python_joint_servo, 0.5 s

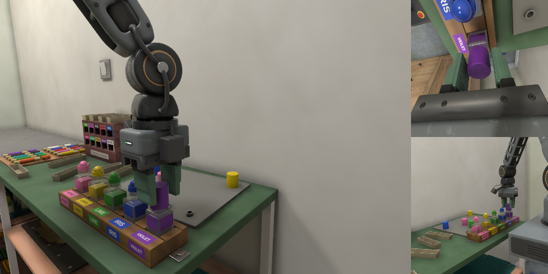R joints 23 16 129 0 34 70, 377 -134 98, 0 0 -100, 100 -4 0, 37. Torso joints 509. Base. Camera 143 -418 250, 77 61 -18, 62 -78 -1
arm.servo_j([0.399, 0.286, 2.255, -0.005, 0.597, 1.216])
arm.gripper.move(0.037)
torso.move(0.509)
base.move(0.000, 0.000, 0.000)

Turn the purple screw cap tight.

arm.servo_j([0.399, 0.290, 2.249, -0.002, 0.606, 0.140])
